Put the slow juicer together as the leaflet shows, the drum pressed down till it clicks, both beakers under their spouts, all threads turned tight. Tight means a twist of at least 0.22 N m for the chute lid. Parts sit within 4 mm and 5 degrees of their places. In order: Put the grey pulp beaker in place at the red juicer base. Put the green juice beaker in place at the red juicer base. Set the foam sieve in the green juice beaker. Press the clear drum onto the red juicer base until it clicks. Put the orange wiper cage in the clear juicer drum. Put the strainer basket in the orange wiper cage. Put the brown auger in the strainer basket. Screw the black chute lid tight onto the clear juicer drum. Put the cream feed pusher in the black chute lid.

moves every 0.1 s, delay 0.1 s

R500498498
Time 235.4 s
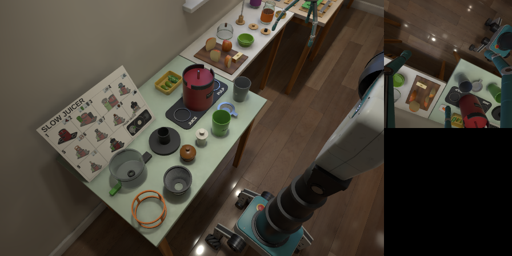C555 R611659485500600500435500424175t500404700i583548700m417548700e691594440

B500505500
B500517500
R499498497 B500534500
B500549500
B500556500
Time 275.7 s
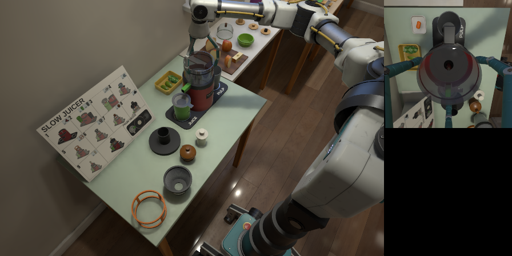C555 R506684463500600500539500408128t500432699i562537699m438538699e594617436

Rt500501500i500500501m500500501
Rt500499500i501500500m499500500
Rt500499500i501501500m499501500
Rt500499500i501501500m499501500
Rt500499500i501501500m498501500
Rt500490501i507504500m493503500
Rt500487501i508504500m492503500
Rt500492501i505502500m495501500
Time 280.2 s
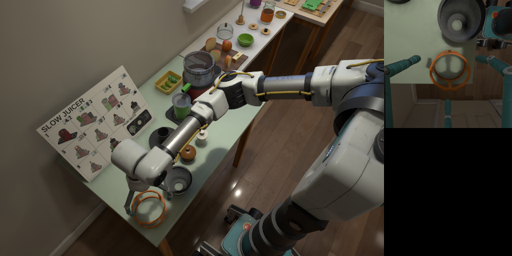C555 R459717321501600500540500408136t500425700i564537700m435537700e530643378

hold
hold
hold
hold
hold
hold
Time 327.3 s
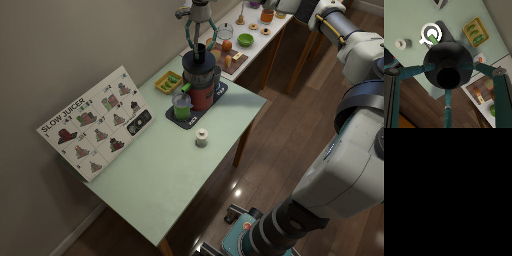C555 R506665462500600500523500597065t500460699i534519699m466520700e594604438

R497463488t500512500i490494500m511494500
R495473479t500502500i497498500m504498500
R493490469501501500500t500511497i486492496m514492496
R490509458t500503500i498499500m502499500e499504500
R489525451t500509498i490494497m511494497
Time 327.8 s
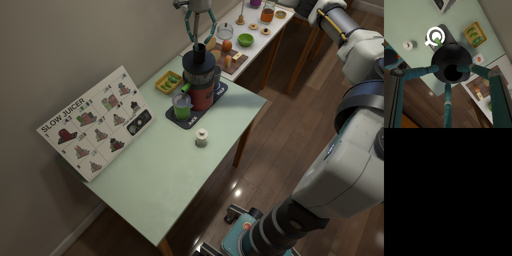C555 R505655456500600500523500597032t500475698i519511697m482511698e593602438

R490537447t500498502i505503502m495503502
R493543447499501500500t500498501i504502502
R495548448499501500500
R498549449
R501551450
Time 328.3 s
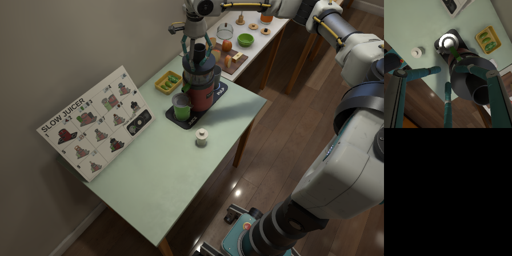C555 R501670436500600501524499597038t500475699i522513700m478513699e592610437

R504551450500501500500
R507552451
R508551451e504524495
R510552452
R512551453500501500500
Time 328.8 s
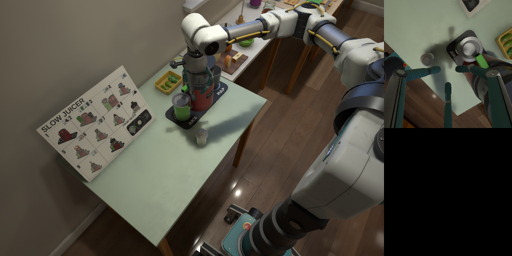C555 R503691417500600501525499597038t500474699i522513700m478513700e592620435

R513550454
R513546459
R511538466
R508529476
R505517485
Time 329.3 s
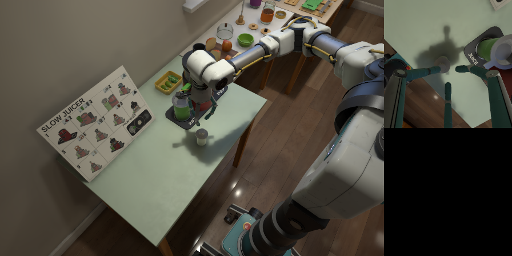C555 R508710401501600501526499596038t500474699i522513700m478513700e593631432

hold
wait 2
R500499499
hold
R501506500499501500500
R502514500
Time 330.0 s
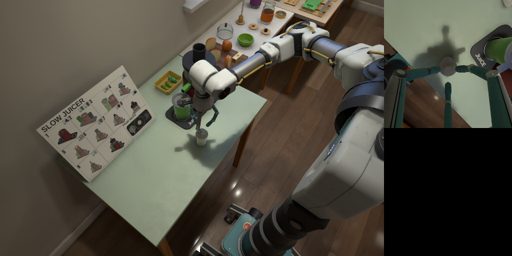C555 R509713399500600501526499596038t500474699i522513700m478513700e593632432

R503523500
R502527500
R501524500500500501500e503508497
R500519499t500501500i498499500m501499500
R500511499t500505500i495497500m504497500
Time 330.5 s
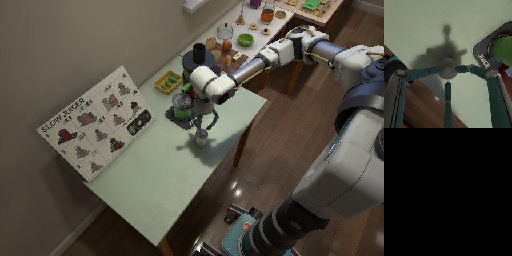C555 R509722399500600499527500596038t500474699i522513700m478513700e594636430

R500506499
Rt500505500i495497500m504497500
Rt500505500i495497500m504498500
Rt500505500i495497500m504498500
Rt500505500i495497500m504498500
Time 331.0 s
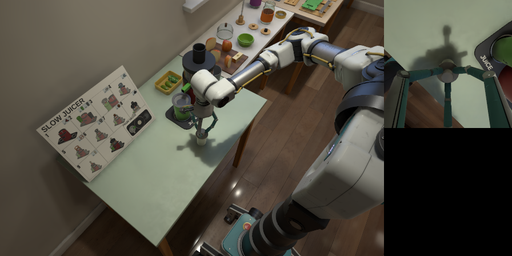C555 R509725399500600499527501596022t500483699i514508700m484509700e594636430

Rt500499500i499500500m501500500
Rt500504499i494497498m506497498
R500494499t500508497i489494495m511494496
R500484499501500499500t500512496i485492494m514491494
R500468500
R499452501t500510497i487492495m514492495
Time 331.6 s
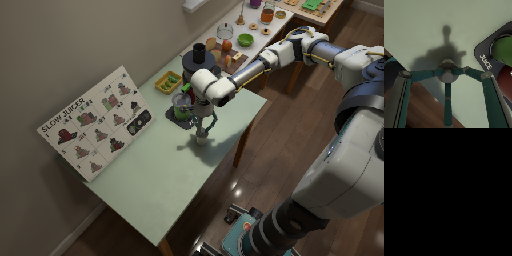C555 R509721399500600500527500596018t500485699i512507699m485508699e594635431

R499440504e502472511
R500432507e503467512
R500428511e503464512
R499428514e504464511
R499429519
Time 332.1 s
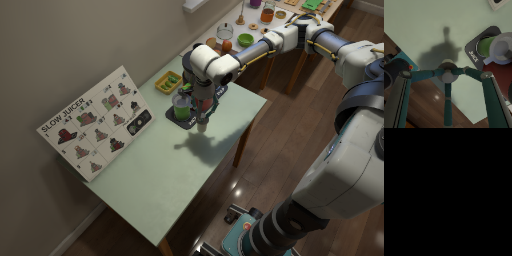C555 R509696403500600500527500596018t500485699i513507699m485509699e594623435

R499430523
R499431528
R499433532
R498436536
R498439540
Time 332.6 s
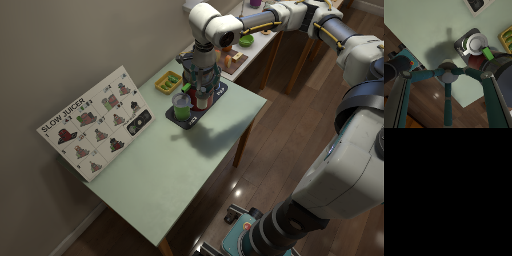C555 R508669415500600500527500596018t500485699i513507699m485509699e596610438

R498441543e503470503
R498444547e505462503
R498447550e503462502
R498450553
R497453556e498462498
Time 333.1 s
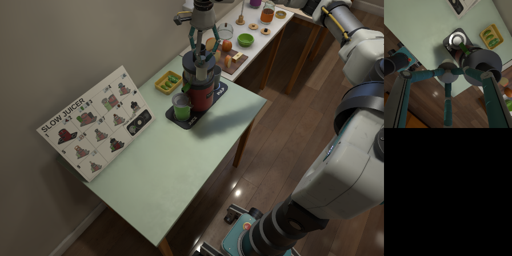C555 R507648434500600500527500596018t500485699i513507699m485509699e596596438

R497458558e496463497
R497464558e494464496
R498473554e492476496
R499486545
R499502532
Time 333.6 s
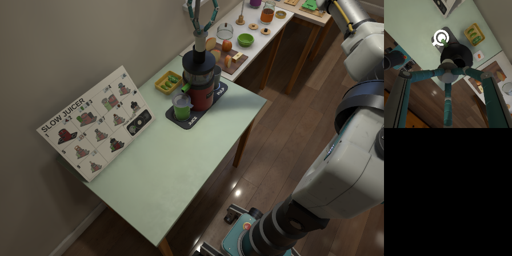C555 R506635458501600499527500596018t500485699i513507699m485509699e593584437

R499510519
R500510508
hold
hold
Rm514491495
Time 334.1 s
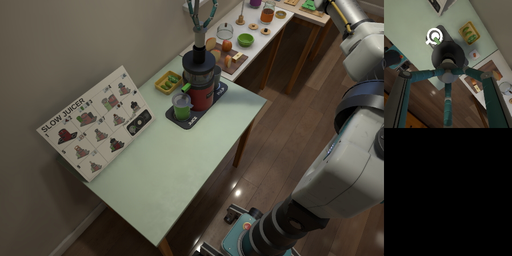C555 R506638462500600500527500596018t500485699i513507699m485509699e593586437

R500499498
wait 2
R499504498
R498510498
R498519499
R499524499
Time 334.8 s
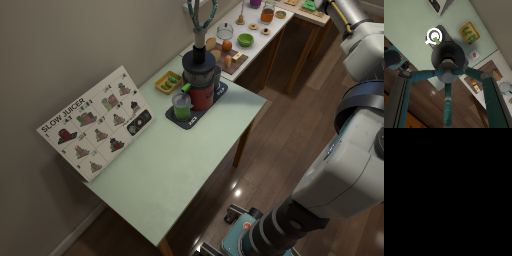C555 R506641462501600500527500596018t500485699i512507699m485508699e592587437

R500528499
R501529498
R500529498500500501500
R500527498
R500522498
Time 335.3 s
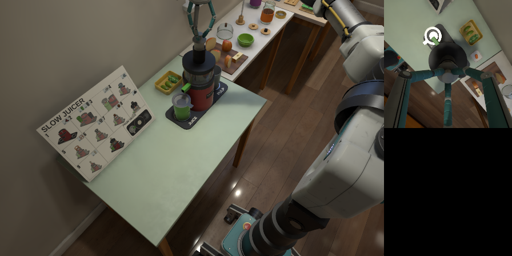C555 R506652462500600500527500596018t500485699i512507699m485508699e594593438

R501517498t500507498i490494496m510493496
R501510498t500502499i496498499m504498499
Rt500499500i501500500m499500500
Rt500499500i501501500m499501500
Rt500499500i502501500m499501500
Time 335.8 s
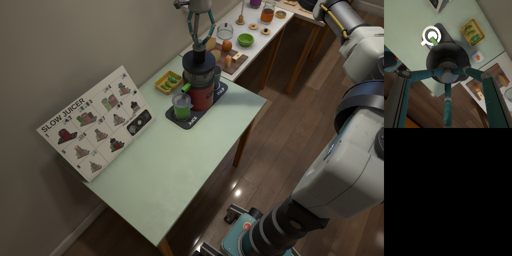C555 R506658462500600500527500596021t500483699i514508700m484509700e595595438

Rt500498500i502501500m498501500
Rt500494500i506503500m496503500
Rt500493500i507504500m495503500
hold
hold
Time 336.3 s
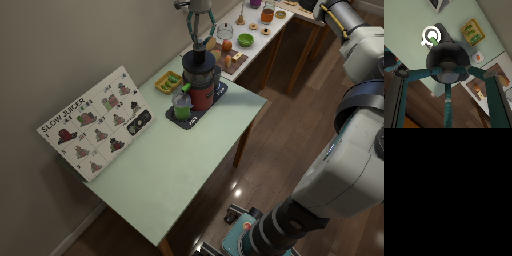C555 R506658462500600500527500596035t500476699i521512700m479512700e595595438

hold
hold
R500487498e497492500
R500476497
R504466493
R510465486
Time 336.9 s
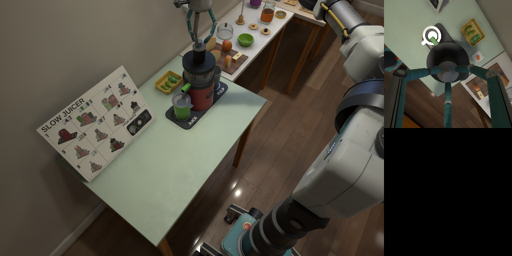C555 R506654462500600500527500596037t500475699i522512700m478513700e594592438

R520469475
R527477467
R529486465500500499500
R525492469
R516496479
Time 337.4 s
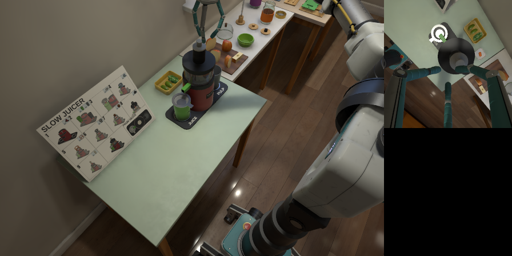C555 R515644451500600501527499596037t500475699i522512700m478513700e604590439

hold
hold
hold
hold
hold
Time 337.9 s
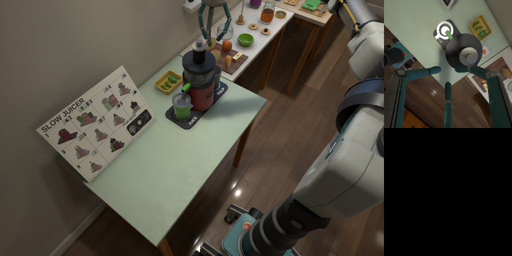C555 R517644449500600500527500596037t500475699i522512700m478513700e606590439

hold
hold
hold
hold
hold
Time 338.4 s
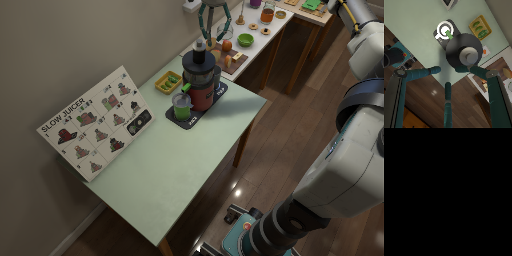C555 R517644449501600500527500596037t500475699i522512700m478513700e606590439

done
